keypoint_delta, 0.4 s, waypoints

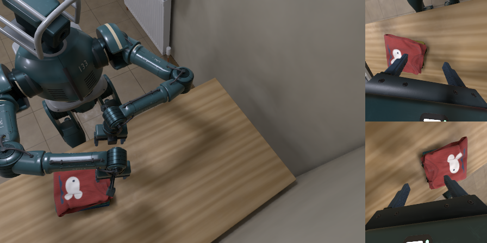R -193 967 218, -24 97 -6, -95 -25 -19, 87. L -217 963 362, -24 97 -6, 95 25 21, 89. Base. Camera 2010, 7 90 43, 100 -8 0

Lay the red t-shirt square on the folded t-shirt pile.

R488481534544498495493510525 L514485540546497494496510526
